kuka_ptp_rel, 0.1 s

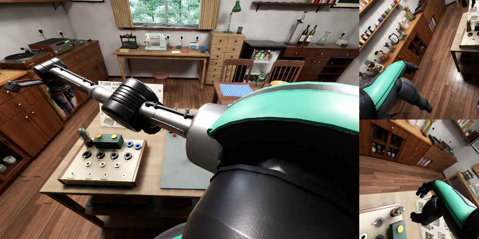R joints 78 -3 -24 23 14 -61 14, 737 -118 301, 2 0 -100, 100 0 2, 49, tips 15 15 124, 24 78 125, 7 79 125, -10 41 66, -21 39 60. L joints 9 62 46 128 78 -116 17, 311 414 493, 0 0 -100, -100 0 0, 96, tips 15 12 123, 21 -106 124, 4 -106 125, -13 -107 122, -28 -104 102. Torso joints 374. Base. Head -50 40. Camera 64 -65 660, 47 -58 -66, -77 -64 2

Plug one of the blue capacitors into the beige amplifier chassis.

R: PTP_REL {A1 0.09, A2 -0.04, A3 -0.01, A4 -0.19, A5 0.02, A6 0.08, A7 -0.02}
